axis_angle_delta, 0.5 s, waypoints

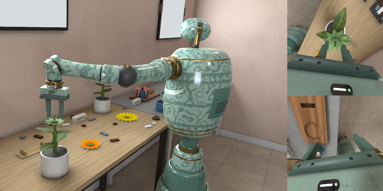R 405 -536 986, 0 0 -100, -87 -49 0, 110. L 204 761 1074, 0 0 -100, 77 64 0, 40. Base. Camera -810 1314 1508, 65 -71 -28, -71 -70 9

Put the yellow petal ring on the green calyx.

right position: 0.0 0.0 0.0
left position: 4.7 -10.8 3.1; rotation: 0.03 -0.02 -1.00 8.2; gripper: 4.3
base: 0.0 0.0 0.0
